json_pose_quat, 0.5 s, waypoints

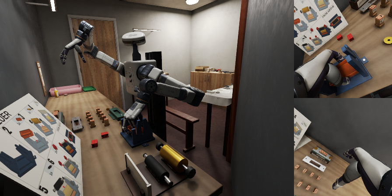R 516 72 382, 0 0 -100, 100 0 0, 96, tips 15 -12 123, 21 106 124, 4 106 125, -13 107 122, -28 104 102. L 331 491 40, -11 1 -99, -99 0 11, 53, tips 15 -10 124, 23 -78 126, 6 -78 125, -10 -42 56, -22 -42 51. Base. Camera 584 1089 370, -47 -84 -26, -86 50 -6
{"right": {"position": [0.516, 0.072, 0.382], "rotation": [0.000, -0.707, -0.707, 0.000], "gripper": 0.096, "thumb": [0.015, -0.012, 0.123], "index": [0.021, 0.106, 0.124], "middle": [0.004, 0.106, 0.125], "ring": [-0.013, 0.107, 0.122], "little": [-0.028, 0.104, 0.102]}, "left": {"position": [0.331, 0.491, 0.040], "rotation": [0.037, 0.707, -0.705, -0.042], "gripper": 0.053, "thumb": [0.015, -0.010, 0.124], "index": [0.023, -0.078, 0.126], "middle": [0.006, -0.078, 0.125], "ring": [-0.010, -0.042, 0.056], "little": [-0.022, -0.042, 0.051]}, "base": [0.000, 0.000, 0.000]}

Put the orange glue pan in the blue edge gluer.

{"right": {"position": [0.516, 0.072, 0.383]}, "left": {"position": [0.332, 0.491, 0.035], "rotation": [-0.007, 0.708, -0.706, -0.003], "gripper": 0.038, "thumb": [0.016, -0.029, 0.122], "index": [0.023, -0.068, 0.125], "middle": [0.006, -0.069, 0.123], "ring": [-0.011, -0.042, 0.056], "little": [-0.021, -0.041, 0.051]}}
